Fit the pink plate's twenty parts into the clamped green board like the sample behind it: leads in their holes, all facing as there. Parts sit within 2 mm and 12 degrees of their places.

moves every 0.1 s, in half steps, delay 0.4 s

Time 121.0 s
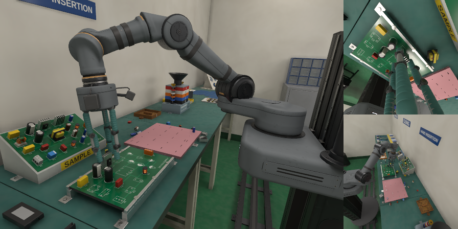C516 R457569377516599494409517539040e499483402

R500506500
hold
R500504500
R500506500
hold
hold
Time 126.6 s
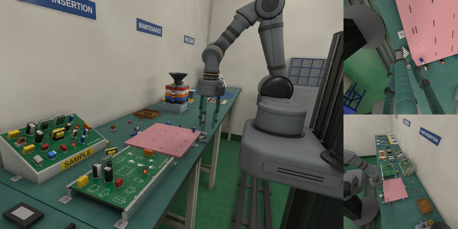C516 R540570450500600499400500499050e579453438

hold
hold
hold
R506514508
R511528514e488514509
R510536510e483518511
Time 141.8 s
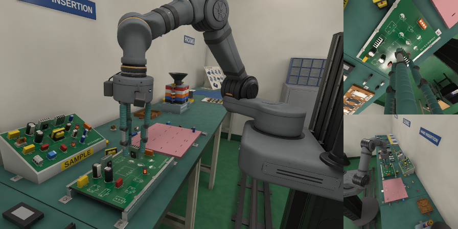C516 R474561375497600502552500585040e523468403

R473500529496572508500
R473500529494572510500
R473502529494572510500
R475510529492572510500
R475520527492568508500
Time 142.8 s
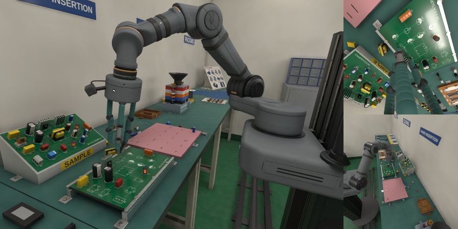C516 R460565390487599506594514468040e521473410

hold
R500502500
hold
R500504500
R500506500
R500506500
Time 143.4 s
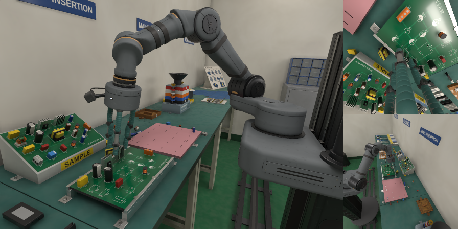C516 R459569391486599506591516462040e520476410

R500504500
hold
hold
hold
R500502500
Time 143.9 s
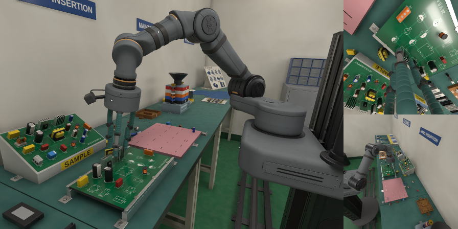C516 R459571391486599506591515462040e519476410

R500504500500500500510
R500504500500500500506
hold
hold
R500498500
R500488500
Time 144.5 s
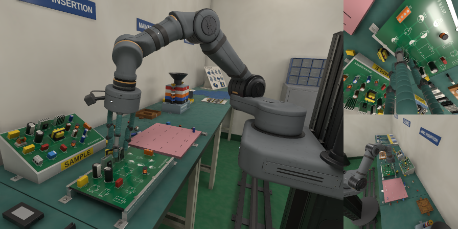C516 R459571391486599506591515462042e519477410

R502476502
R506464506
R515458517
R540468546500498498500
R568482575498498496500
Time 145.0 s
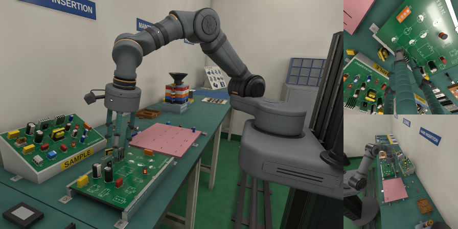C516 R459570391486599506591516462046e519476410

R580492588498500494500
R582498590498500494476e571476553
R582502590498498494500e573478551
R585500592498498492500e568476549
R585500592498500492500e562482543
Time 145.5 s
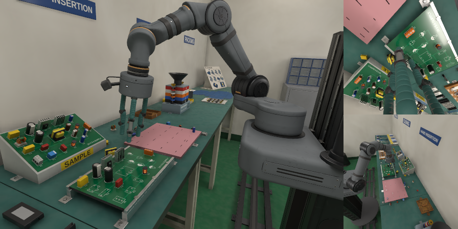C516 R469562403487599505592514462046e529469417

R580502590
R584500590500500494500
R585500592498500492500
R581500592498500492500
R581500592498500494500
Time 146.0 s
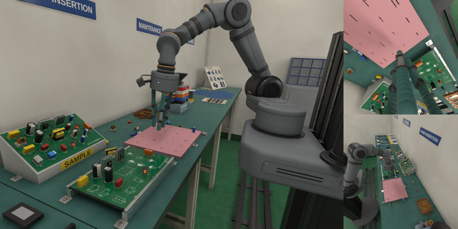C516 R492562428492600503592509463022e549462430

R585500592500498494500
R582502590500498494500
R572514581500500494500
R559528567500500494500
R536542540
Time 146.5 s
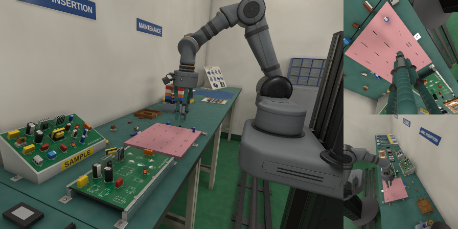C516 R514562453496600500593504463022e565458440

R515546515
R502530502
hold
hold
hold
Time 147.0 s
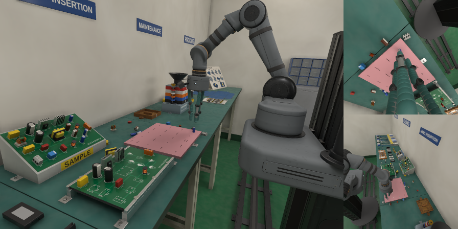C516 R529569470500600499593500464022e571459448

R498516500500506500500
R498530500500510500500
R500536500500508500500
R502534500
R500522500e494514504
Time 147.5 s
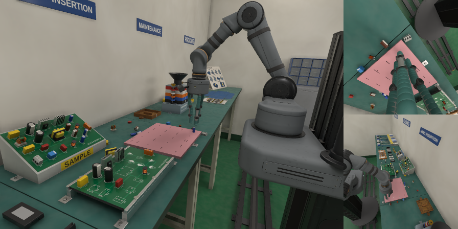C516 R529572470500600500593500463022e570460449

R500510500
R500502500
hold
hold
R500500500500500500487
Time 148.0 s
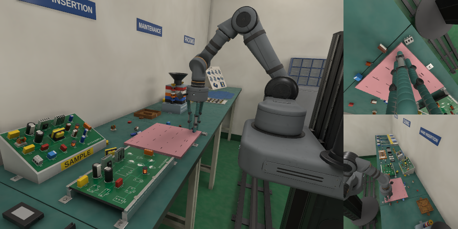C516 R529580470500600500591500459022e566464451

hold
hold
hold
hold
hold
hold
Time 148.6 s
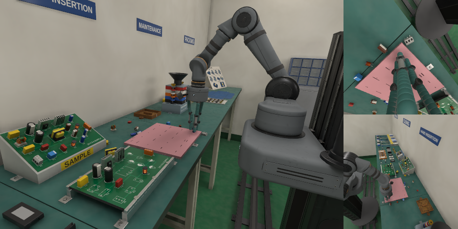C516 R529580470500600500591500459013e566464451

hold
R500494500
R498486498
R489478488
R477476475
R456480450
R435488429
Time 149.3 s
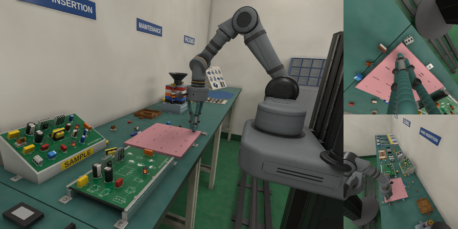C516 R529579470500600500591500459012e566464451

R424492420500502500500
R420494416
R422494416
R422494416
R422494416498502500500e444516467
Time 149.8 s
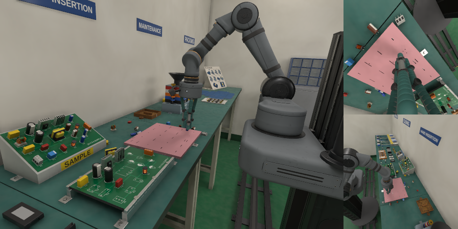C516 R518574457500600500591500459012e563462445

R422492414e442520465
R424494416e442522463
R422494416
R422494416
R422494416500502502500
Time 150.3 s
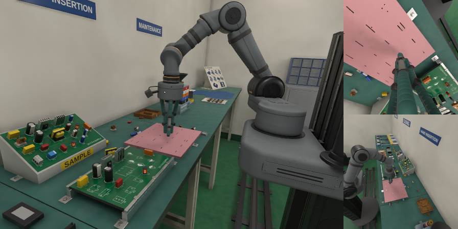C516 R497572434501600500590499457012e547465436

R422494418
R428498423
R449512444
R470524469
R490518490
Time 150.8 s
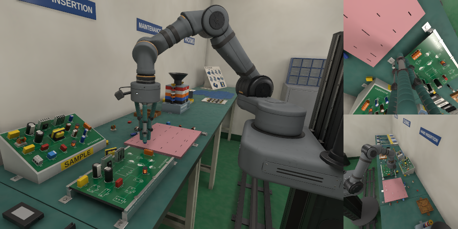C516 R476570411501600500590499456012e530471425

hold
R500500500
R500500500500502500500
hold
hold
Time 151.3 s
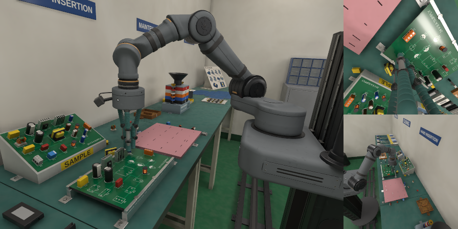C516 R466574400500600500590500456012e518476417

R500500502500506500500
R500502502500514500500
R500504500
R500506500
R500506500
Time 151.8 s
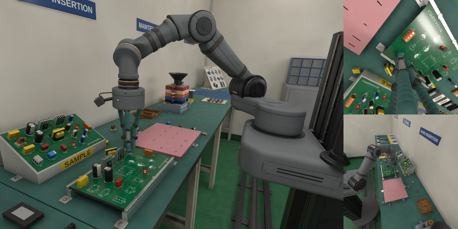C516 R466574400500600500589500455012e518476417

R500504500
R500502500
hold
hold
R500502500
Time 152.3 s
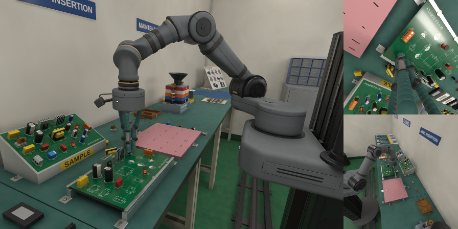C516 R466575400500600500587500450012e518477417

R500504500500502500505
R500504500
R500502500500500500500
hold
R500498500
R500486500
R500474502
